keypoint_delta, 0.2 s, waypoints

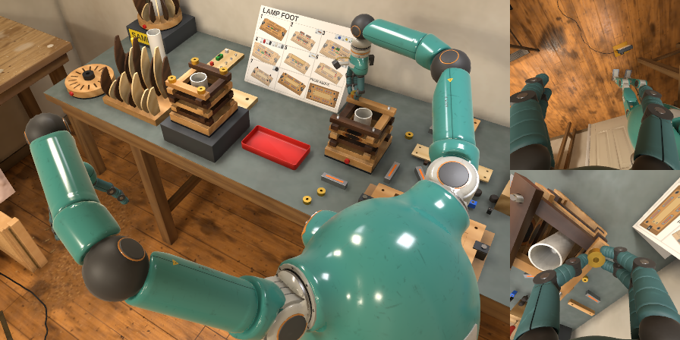R 279 926 1210, 0 100 0, -15 0 99, 15, tips 0 -17 145, 12 15 146, -12 16 146. L -391 754 601, 0 100 1, 84 -1 54, 126, tips 0 75 145, 12 -74 147, -12 -74 147. Base. Camera 1112, -4 73 69, 100 5 0

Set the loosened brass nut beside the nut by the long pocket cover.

R501499501507500519492500482t500518492i500485495m500487495 L500500500 B500500500
